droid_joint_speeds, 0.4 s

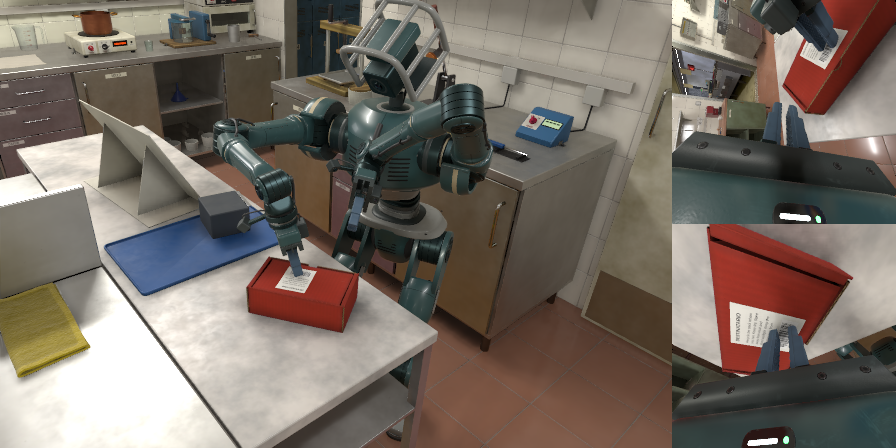R joints 98 18 -94 78 -71 84 -75, 494 -20 83, -11 19 -98, -73 -68 -6, 13. L joints 132 6 -111 136 -111 99 -118, 382 62 168, 86 22 -46, -39 -29 -87, 9. Torso joints 346. Base. Camera 1304 500 751, -77 -40 -50, -48 88 3

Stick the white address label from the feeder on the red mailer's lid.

[0.00, 0.01, 0.00, 0.00, 0.00, 0.00, 0.00, 0.88, 0.00, 0.01, 0.00, 0.00, -0.01, -0.01, -0.01, 0.92, -0.001, 0.000, 0.000, 0.000]
